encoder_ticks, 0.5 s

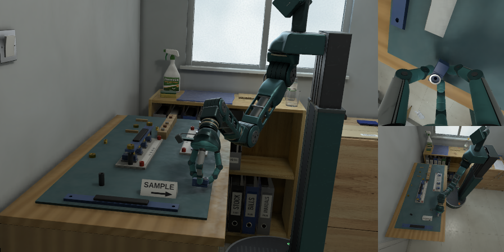R joints -58 46 84 19 -76 163, 362 551 895, 5 28 -96, -16 -95 -28, 31, tips 0 -25 152, 19 11 152, -21 12 152. Torso joints 534. Base. Camera 302 1755 1409, 9 -96 -27, -99 -10 5
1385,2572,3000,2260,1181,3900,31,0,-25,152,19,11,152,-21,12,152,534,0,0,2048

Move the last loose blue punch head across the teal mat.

1359,2643,2873,2196,1131,3897,16,0,-17,149,18,7,151,-19,8,150,534,0,0,2048
